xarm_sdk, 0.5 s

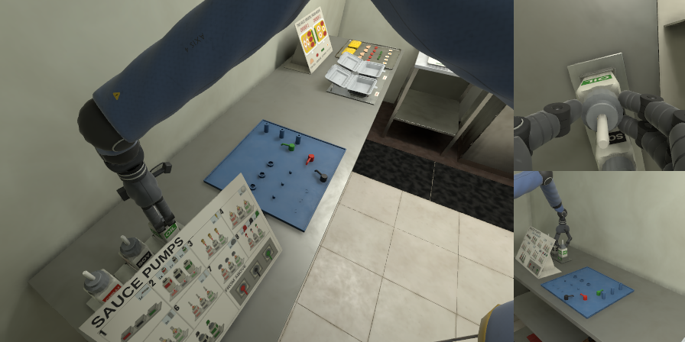R 908 -11 136, 0 -1 -100, -96 28 0, 38, tips 0 -30 176, 15 30 178, -15 32 178. Base. Camera 479 161 729, 35 -58 -74, -85 -52 1
arm.set_servo_cartesian([907.7, -11.4, 135.8, -180.0, -0.5, -106.5])
arm.set_gripper_position(214)
arm.move_thumb(0.0, -29.9, 176.2)
arm.move_index(15.2, 30.2, 177.7)
arm.move_middle(-15.2, 31.9, 177.6)
base.move(0.0, 0.0, 0.0)

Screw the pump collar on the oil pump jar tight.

arm.set_servo_cartesian([906.0, -12.9, 137.1, -179.4, 0.1, -152.0])
arm.set_gripper_position(125)
arm.move_thumb(0.0, -19.2, 173.4)
arm.move_index(15.2, 20.6, 175.7)
arm.move_middle(-15.2, 23.4, 175.8)
